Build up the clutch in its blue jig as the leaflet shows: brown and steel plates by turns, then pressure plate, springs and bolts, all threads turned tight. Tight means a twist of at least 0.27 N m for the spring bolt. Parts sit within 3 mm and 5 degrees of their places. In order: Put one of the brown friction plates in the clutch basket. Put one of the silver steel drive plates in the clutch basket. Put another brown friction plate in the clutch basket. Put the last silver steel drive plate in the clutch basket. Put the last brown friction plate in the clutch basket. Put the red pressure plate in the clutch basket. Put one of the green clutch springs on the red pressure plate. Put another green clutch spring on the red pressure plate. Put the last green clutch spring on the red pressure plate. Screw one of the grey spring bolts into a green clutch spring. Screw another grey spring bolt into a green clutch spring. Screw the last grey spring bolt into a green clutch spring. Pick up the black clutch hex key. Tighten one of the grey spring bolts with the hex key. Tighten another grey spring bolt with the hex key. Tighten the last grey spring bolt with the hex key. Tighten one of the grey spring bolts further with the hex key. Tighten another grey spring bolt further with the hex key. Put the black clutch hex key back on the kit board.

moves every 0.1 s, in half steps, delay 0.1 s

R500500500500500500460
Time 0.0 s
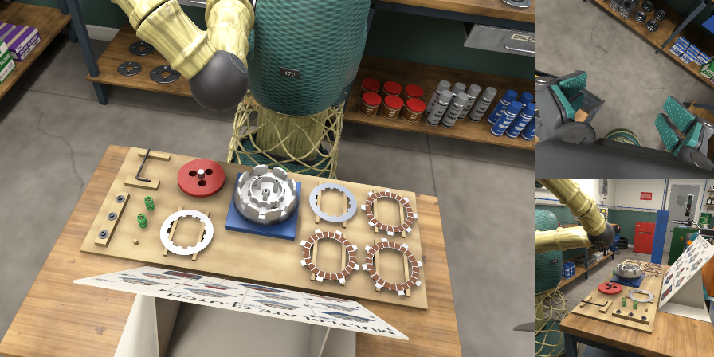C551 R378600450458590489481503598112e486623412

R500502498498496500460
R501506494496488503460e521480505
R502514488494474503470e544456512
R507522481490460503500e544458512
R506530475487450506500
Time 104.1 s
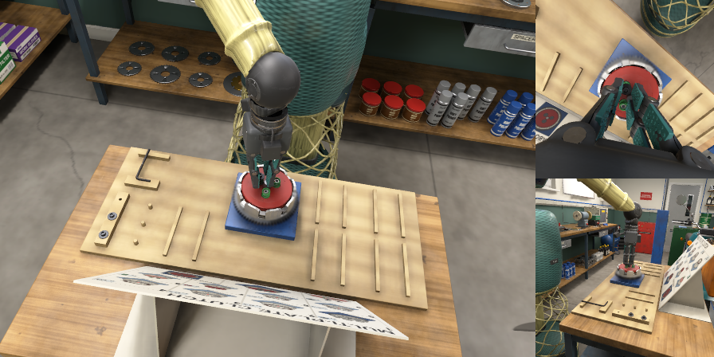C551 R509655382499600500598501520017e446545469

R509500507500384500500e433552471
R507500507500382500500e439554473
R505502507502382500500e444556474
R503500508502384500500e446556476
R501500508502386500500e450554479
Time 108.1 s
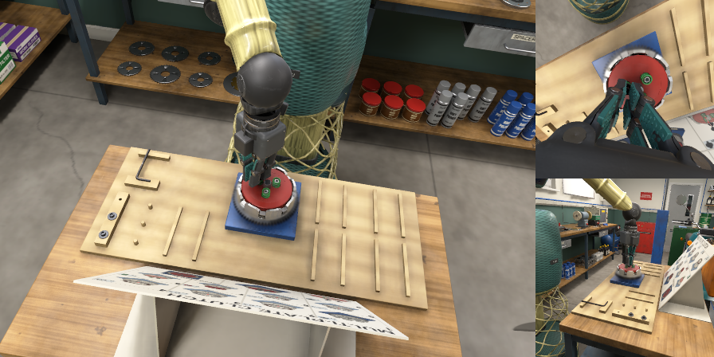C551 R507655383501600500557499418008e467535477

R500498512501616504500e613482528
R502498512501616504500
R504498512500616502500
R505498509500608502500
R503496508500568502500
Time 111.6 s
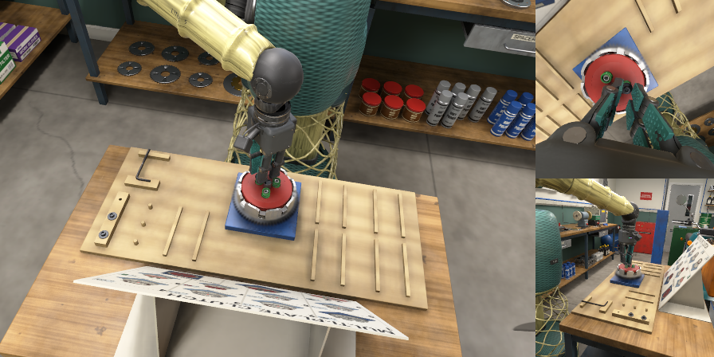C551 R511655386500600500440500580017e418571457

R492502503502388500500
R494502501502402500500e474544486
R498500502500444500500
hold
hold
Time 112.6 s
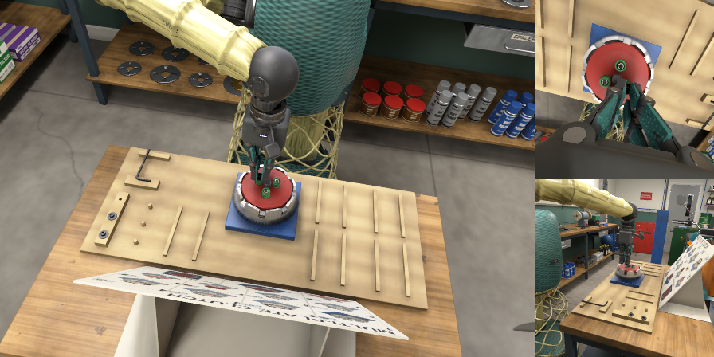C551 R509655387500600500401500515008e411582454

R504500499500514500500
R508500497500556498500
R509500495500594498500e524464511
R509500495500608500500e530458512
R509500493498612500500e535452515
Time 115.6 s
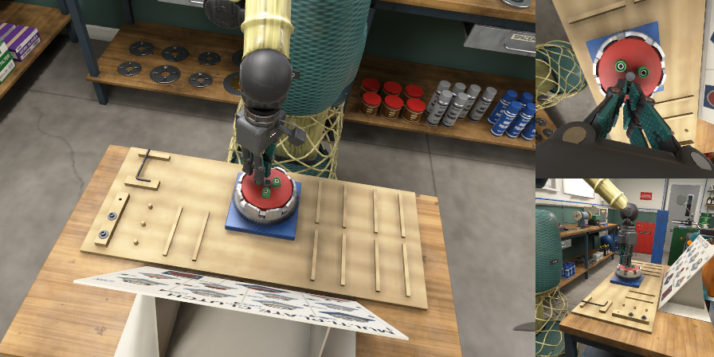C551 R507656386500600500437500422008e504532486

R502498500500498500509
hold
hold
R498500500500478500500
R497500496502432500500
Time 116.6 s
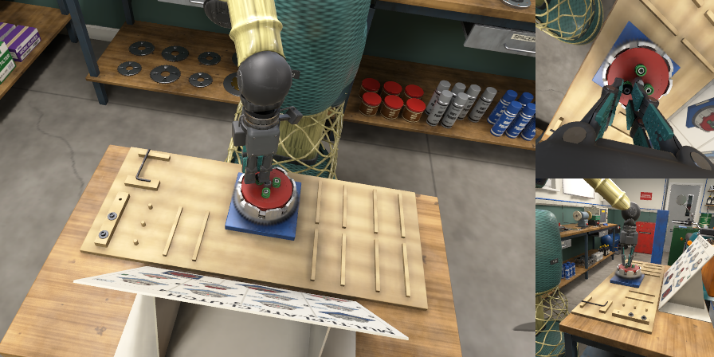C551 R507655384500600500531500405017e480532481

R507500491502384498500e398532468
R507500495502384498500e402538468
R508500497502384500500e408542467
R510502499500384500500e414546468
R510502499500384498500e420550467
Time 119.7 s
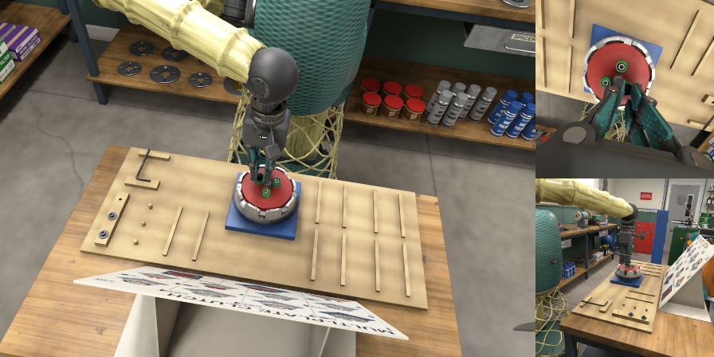C551 R509655387500600500401500515008e411583453

R504498499500510500500
R506498499500548500500
R510498497500588500500e522464511
R510498497498606500500e526458512
R509498495498608500500e531452516
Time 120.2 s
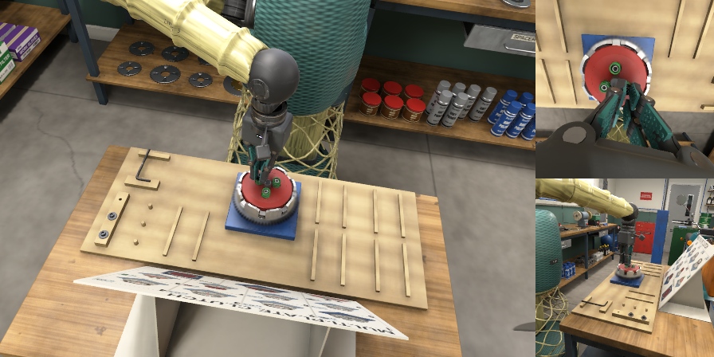C551 R510655387500600501412500547008e413579455

R507498493498610500500e537448517
R505498493498612502500e539448519
R503498492498614502500
R501498492498614502500e548446521
R499498492498614502500e548448521
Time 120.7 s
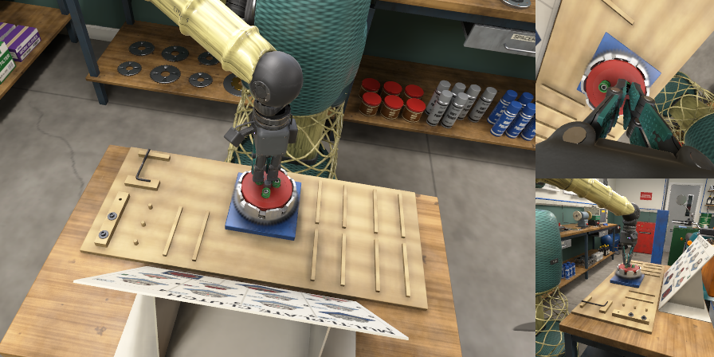C551 R511656385500600500495500600008e423566459

R497498492498614502500e552446523
R497498494498614502500
R495498495498614502500
R493498497500612502500e565448529
R492498499500612502500
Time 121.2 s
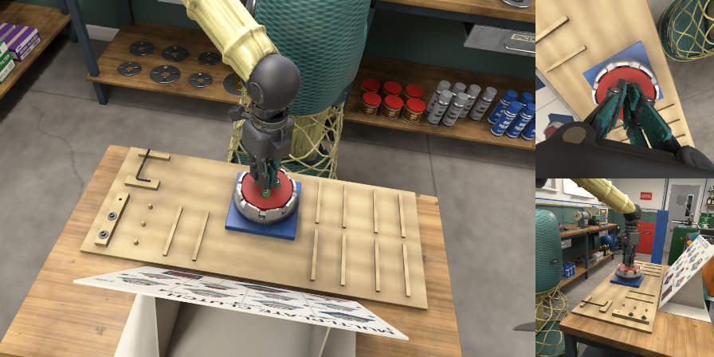C551 R510656383500600500585499552008e437552465

R492498501498614502500e573450532
R492498503499614504500e579452531
R493498505500614502500
R493498507500612502500
R495498509501612504500e599464530
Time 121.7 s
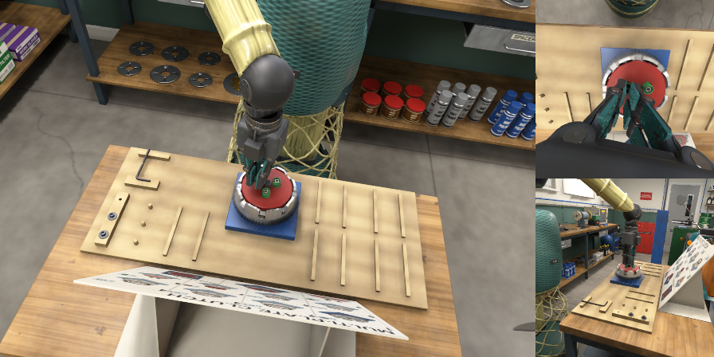C551 R508656382501600500587499451008e456539473

R495498509501614504500e601470530
R497498510500614502500e605474529
R499498510500608502500e605480527
R501496506501570504500
R501496504500526502500
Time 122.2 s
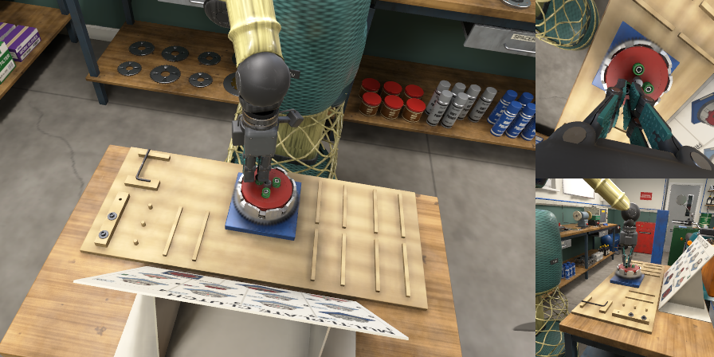C551 R507656384501600500502500400008e482532481

R500498502500504500500
hold
R500498502500498500510
hold
hold
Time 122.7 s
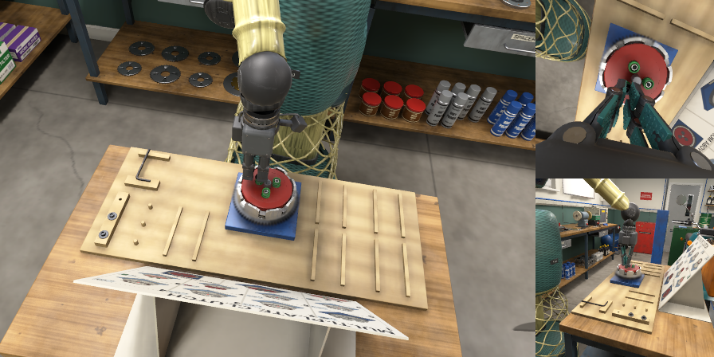C551 R507656385500600500490500401010e486531482

R500500500
hold
R500496500
R500490500500498500500
R492486499500482500500
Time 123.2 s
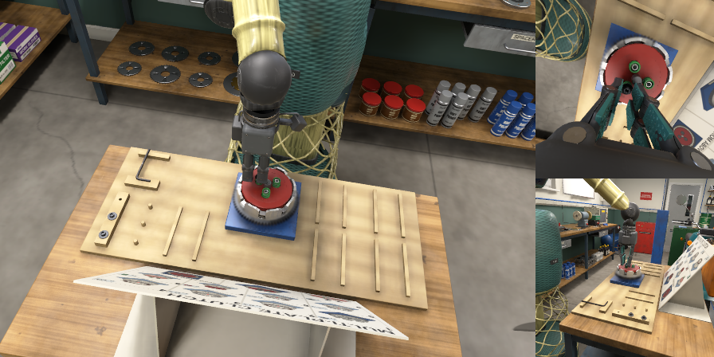C551 R507655385500600500490500400018e486531482

R479482497500462500500
R469486496502446500500
R467490497502440500500e418508492
R469492496500436500500e414512492
R467494497500436500500e418514494
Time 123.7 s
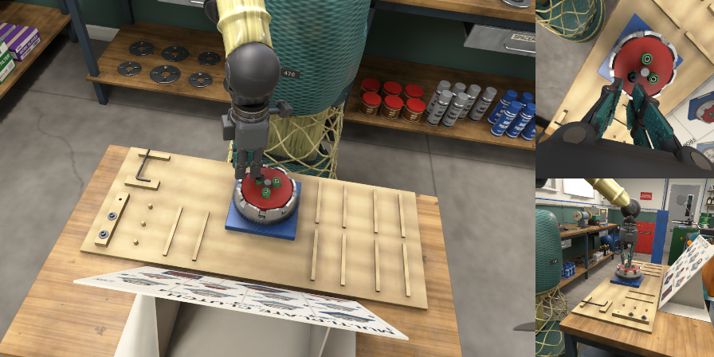C551 R501652384500600500527500404018e473532482

R465496497500438500500e422518493
R465496495500438500500e422522493
R463496495502436500500
R461496496502436500500
R463498495500438500500
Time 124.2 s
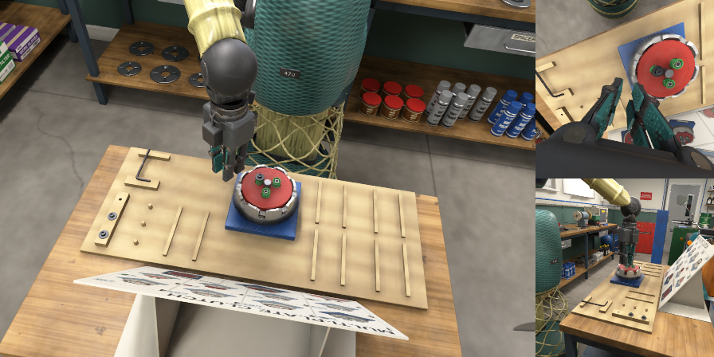C551 R491650383500600500576500435018e451537481

R463500497500438500500
R463500497500436500500e425534497
R461502496502436500500e424538495
R461502496502438500500e431536496
R465502495500438500500e437536499
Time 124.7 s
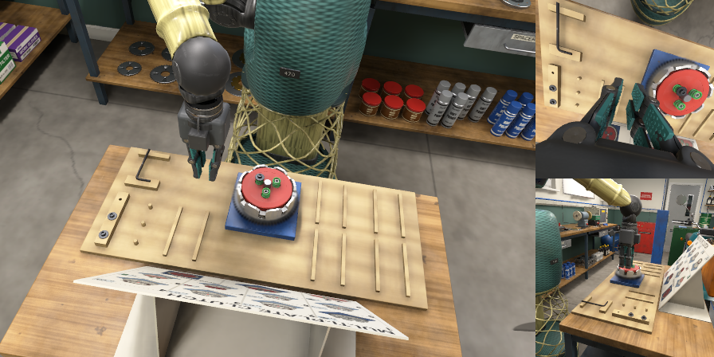C551 R481650382500600500599500490018e431545480

R465502497500438500500e439536501
R463504497500436500500
R463506495500436500500
R465508495502438500500
R465510495502438500500e447544498
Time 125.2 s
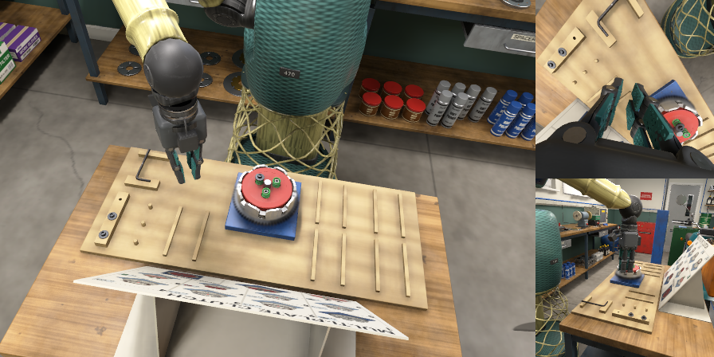C551 R471651381500600500588500547018e415555480

R465512495500436500500e447546500
R463514497500436500500e454542501
R465514497500438500500e458540500
R467516497500438500500e460540500
R467518497500436500500e462540500
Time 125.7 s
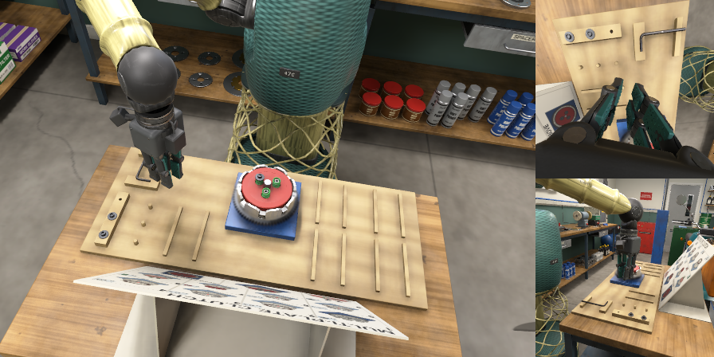C551 R461654380500600500547500588018e402566479

R465516497502436500500e464540501
R467516497502436500500e466538503
R467516497500438500500e468538503
R465516497500438500500
R465516497500436500500
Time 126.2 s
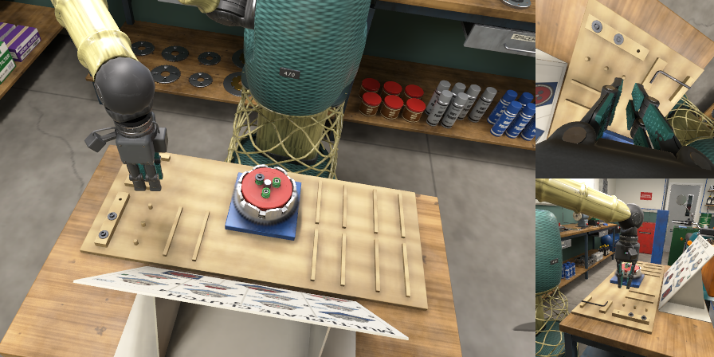C551 R451659379500600500490500599018e393577480

R467516497500436500500
R467516497500436500500e472536504
R467518497500438500500e472540502
R469516496500438500500e476534503
R473516498502436500500e480530503
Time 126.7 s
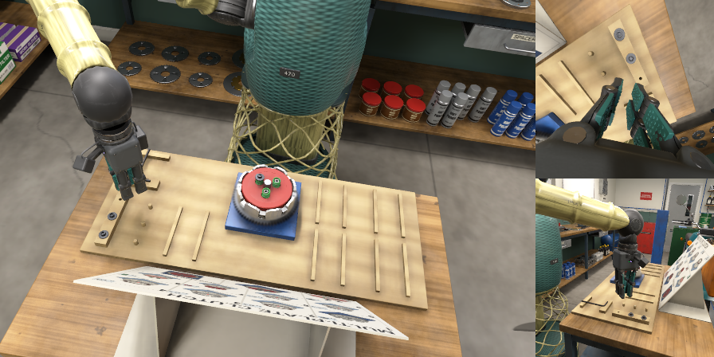C551 R442663378500600500436500577018e385586481

R475512498500436500500e482528503
R475514498500438500500e482528505
R477512497500442500500e484526504
R484512498500448500500
R492508499500468500500
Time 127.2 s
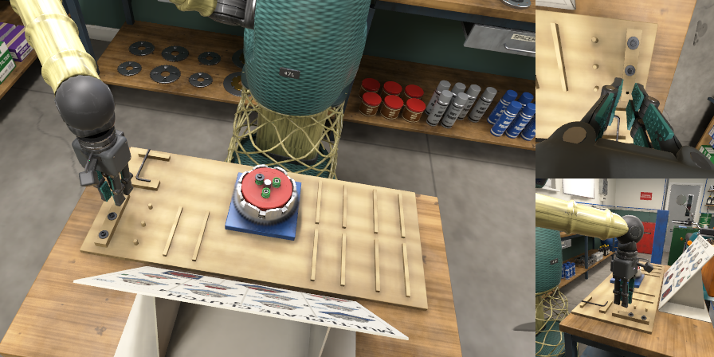C551 R435667377500600500404500529018e380594482

R498502500500488500500
hold
hold
hold
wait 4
R501506490
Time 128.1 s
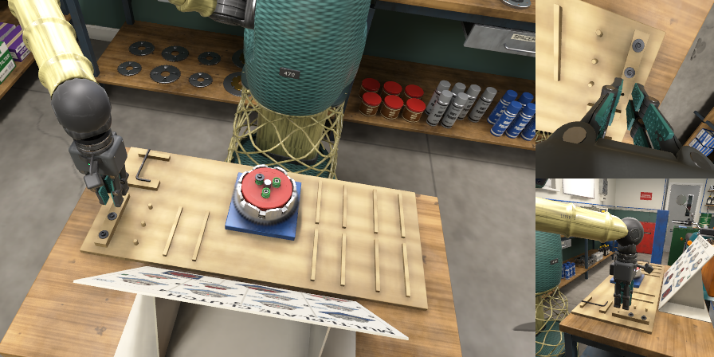C551 R434668377500600500401500515018e379596482

R499514480
R498524474
R498528476
R498522484
R499514494
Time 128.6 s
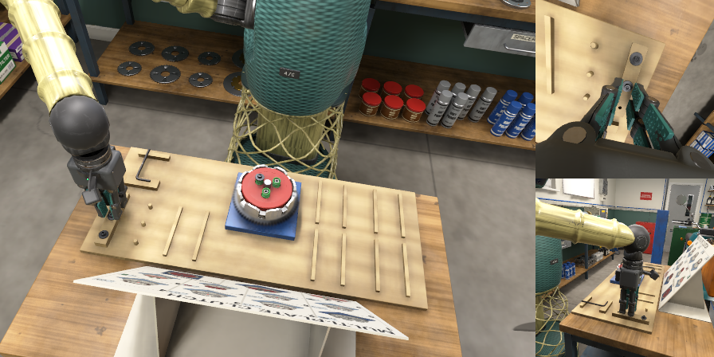C551 R433673371500600500401500515018e381597478

R502506500
R502502502
hold
hold
R500498500500500500482
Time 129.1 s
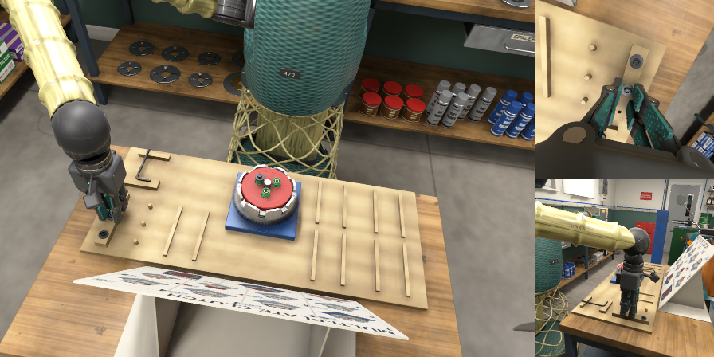C551 R433675371500600500401500515018e381597477

hold
hold
hold
hold
R502494500
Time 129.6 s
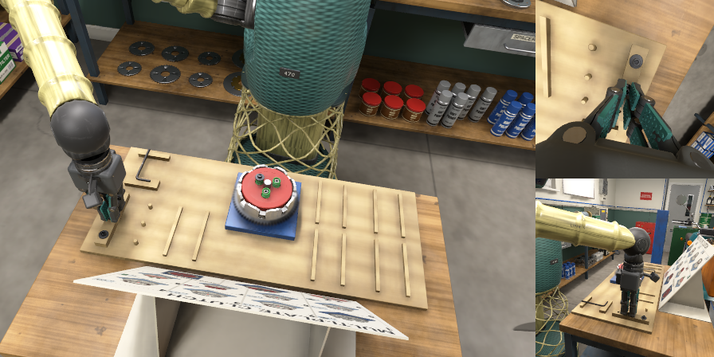C551 R433675371500600500401500515008e381597477

R502486502
R510474501500502500500
R522464501e506488499
R547454503500506500500e515480492
R566448507500510500500e524470486
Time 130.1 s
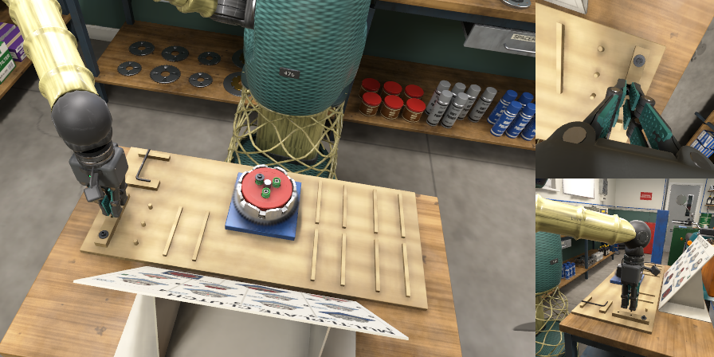C551 R436669371500600500401500516008e382596477

R586444506500514500500e536460481
R598446506500516500500e543456476
R604448507500516500500e549456473
R606450509500516500500e551456472
R609458510500516500500e554458470
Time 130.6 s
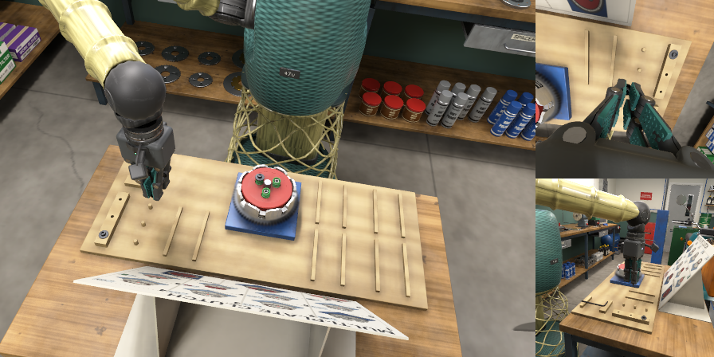C551 R460655373500600500404500529008e392585472

R610466508500516498500e556460470
R612480508500518498500e560464467
R612490508500518498500e563468464
R615498509500518500500e567472462
R613504510500518500500
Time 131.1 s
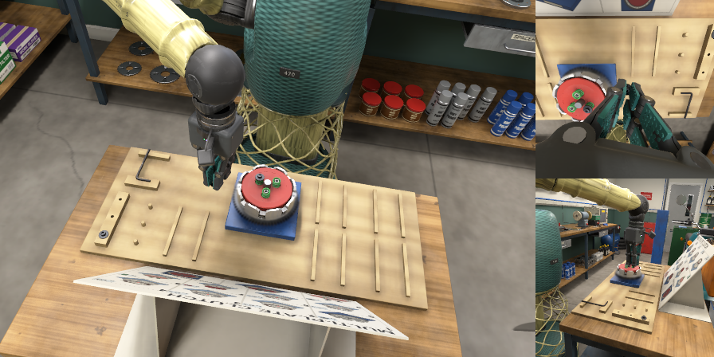C551 R490648376500600500410500544008e408574464

R602508509500516498500
R584510508500512498500
R555510506500508498500
R533508501500506498500
R514504500
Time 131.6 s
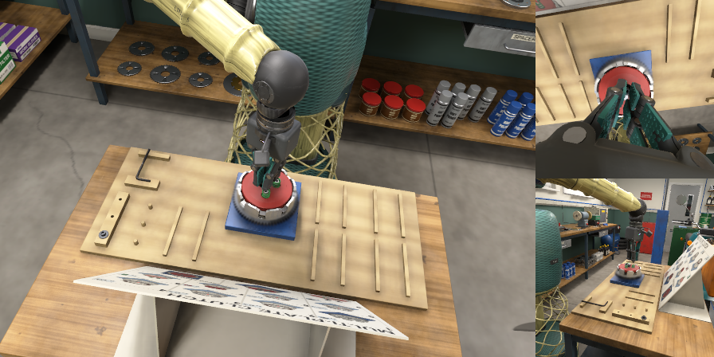C551 R512651378500600500416500555008e424568456

hold
hold
hold
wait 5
R500502500
R500506500e497506496
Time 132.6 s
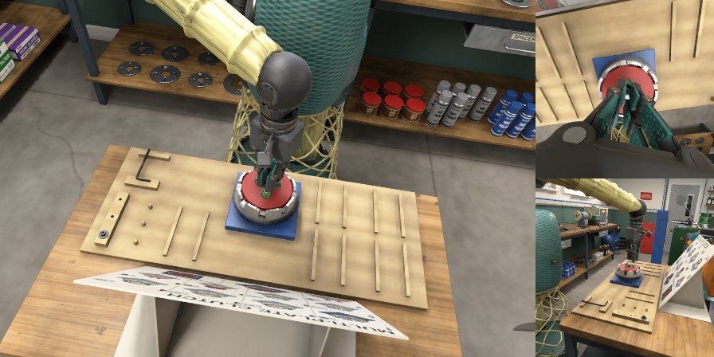C551 R513651378500600500417500555008e425568455

R500508500e497508494
R500510500e497506496
R500510500e499504496
R500512502
R500510500
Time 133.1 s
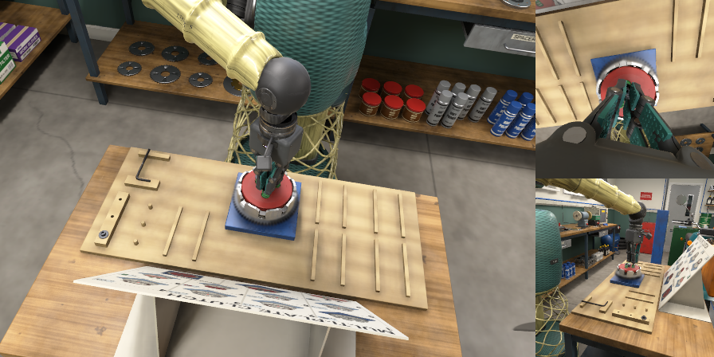C551 R513654378500600500417500555008e425570454

R500508500
R502506500
R500500500
hold
hold
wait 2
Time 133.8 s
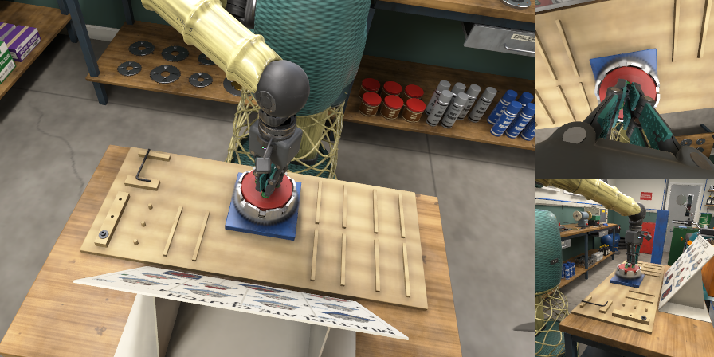C551 R513655378500600500417500555008e424570454

hold
R504498497500546502500
R507498495498592502500
R507498493498612502500e553448518
R505498491498616502500e553450518
R503498492498618502500e560448522
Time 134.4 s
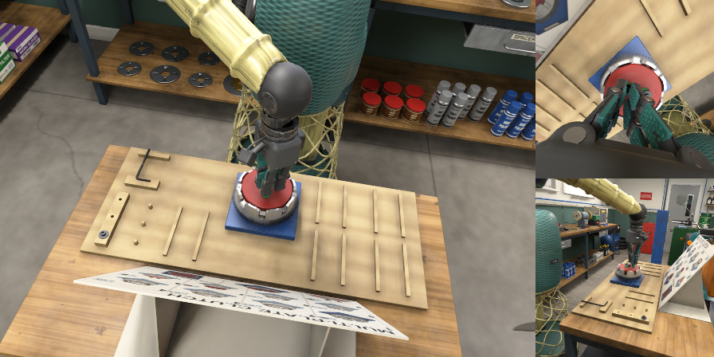C551 R514655377500600500467500594008e432563456

R501498492498618502500e564446523
R499498492498616502500e569448526
R497498492498616502500e574448525
R495498495498616502500e579452527
R493498495498618502500
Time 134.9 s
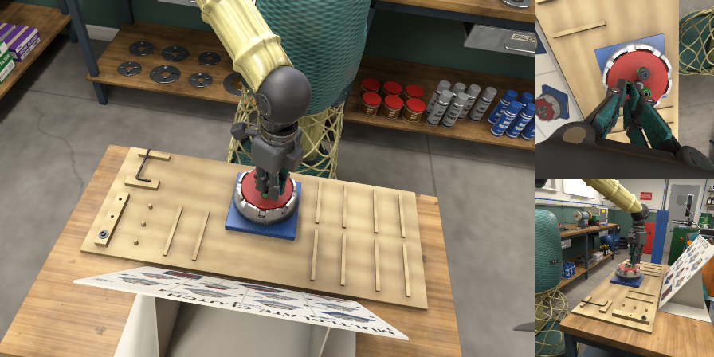C551 R514655374501600500569499573008e448550462

R492498497499618504500e587458530
R492498499499616504500e589462527
R492498501498616502500e593466529
R492498503498616502500e597470528
R493498505499616504500e603476527
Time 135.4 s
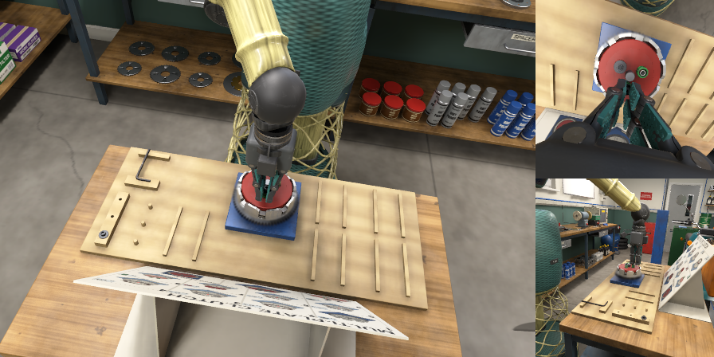C551 R512655374501600500596499472008e470539470

R493498507501616504500
R495498509500616502500
R496498511498616502500
R499496510499606504500e600500522
R499496508501596504500e561502513
